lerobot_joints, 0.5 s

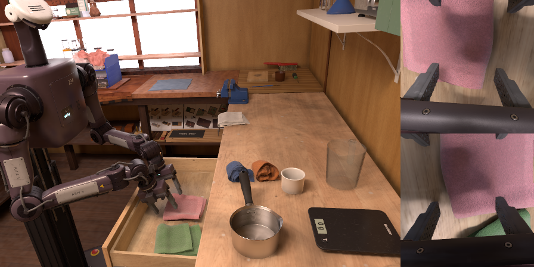R joints -5 8 -30 103 -2 -73 -57, 446 -42 770, 35 13 -93, 94 -2 35, 75. L joints -2 12 -29 102 -20 -72 -41, 449 48 771, 34 -14 -93, -94 2 -35, 74. Torso joints 752. Base. Camera 752 -954 1514, -14 90 -42, 99 12 -7
{"right_j1.pos": -4.7, "right_j2.pos": 8.0, "right_j3.pos": -30.1, "right_j4.pos": 102.9, "right_j5.pos": -1.6, "right_j6.pos": -73.1, "right_j7.pos": -57.1, "right_grip.pos": 68, "left_j1.pos": -1.7, "left_j2.pos": 11.6, "left_j3.pos": -28.5, "left_j4.pos": 102.5, "left_j5.pos": -20.4, "left_j6.pos": -72.4, "left_j7.pos": -41.0, "left_grip.pos": 67, "t1.pos": 752.4, "forward.pos": 0.0, "left.pos": 0.0, "turn_left.pos": 0.0}

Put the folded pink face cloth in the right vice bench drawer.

{"right_j1.pos": -4.4, "right_j2.pos": 7.7, "right_j3.pos": -29.7, "right_j4.pos": 103.3, "right_j5.pos": -1.9, "right_j6.pos": -74.0, "right_j7.pos": -57.2, "right_grip.pos": 65, "left_j1.pos": -1.6, "left_j2.pos": 10.0, "left_j3.pos": -26.7, "left_j4.pos": 102.5, "left_j5.pos": -21.9, "left_j6.pos": -73.9, "left_j7.pos": -41.6, "left_grip.pos": 56, "t1.pos": 752.4, "forward.pos": 0.0, "left.pos": 0.2, "turn_left.pos": 0.0}
